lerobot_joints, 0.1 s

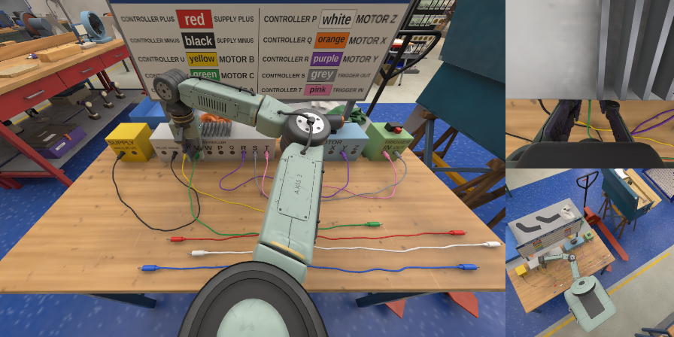R joints 25 102 -80 95 102 -98 71, 706 212 62, 2 0 -100, 1 -100 0, 28. Torso joints 588. Base. Head 0 46. Camera 236 0 478, 69 0 -72, 0 -100 0
{"j1.pos": 24.8, "j2.pos": 102.3, "j3.pos": -80.5, "j4.pos": 94.9, "j5.pos": 102.1, "j6.pos": -97.9, "j7.pos": 71.3, "grip.pos": 23, "t1.pos": 587.7, "forward.pos": 0.0, "left.pos": 0.0, "turn_left.pos": 0.0, "pan.pos": 0.1, "tilt.pos": 46.2}

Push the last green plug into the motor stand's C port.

{"j1.pos": 24.9, "j2.pos": 103.0, "j3.pos": -80.4, "j4.pos": 94.8, "j5.pos": 102.8, "j6.pos": -97.9, "j7.pos": 71.3, "grip.pos": 23, "t1.pos": 586.3, "forward.pos": 0.1, "left.pos": 0.0, "turn_left.pos": 0.0, "pan.pos": 0.3, "tilt.pos": 46.2}
